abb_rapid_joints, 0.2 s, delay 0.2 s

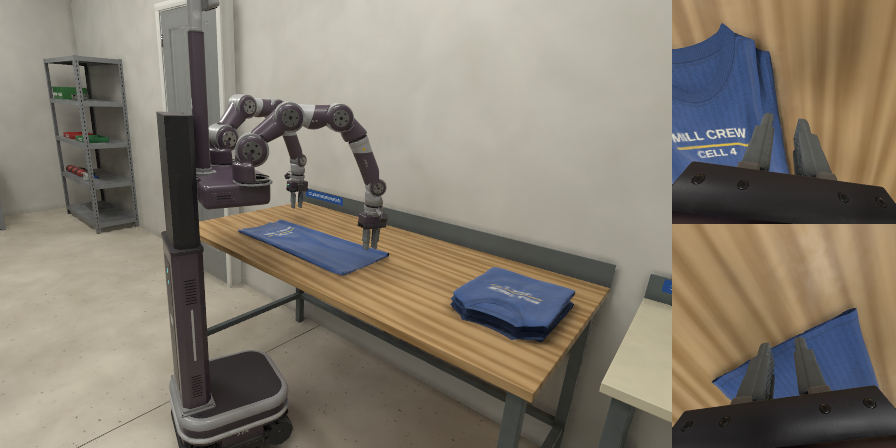R joints 18 48 28 79 0 26 -108, 460 -320 102, -3 1 -100, -100 1 3, 27. L joints 17 40 42 74 0 26 -107, 445 306 104, -3 -1 -100, 100 0 -3, 26. Torso joints 826. Base. Camera -369 -1498 617, 48 83 -29, 87 -49 4
T_ROB_R: MoveAbsJ [18.2,48.4,28.2,78.6,0.3,26.3,-108.0], vmax, fine, tool0;
T_ROB_R: g_MoveTo 26.6;
T_ROB_L: MoveAbsJ [17.0,39.6,42.2,73.6,-0.3,26.3,-106.9], vmax, fine, tool0;
T_ROB_L: g_MoveTo 26.2;
Set_torso [825.7];
Set_base [0.0,0.0,0.0];

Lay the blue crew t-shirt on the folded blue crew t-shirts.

T_ROB_R: MoveAbsJ [18.1,48.9,28.0,78.1,0.1,26.7,-107.8], vmax, fine, tool0;
T_ROB_L: MoveAbsJ [16.9,40.0,41.9,73.2,-0.3,26.6,-106.8], vmax, fine, tool0;
Set_base [-39.1,48.2,-10.5];
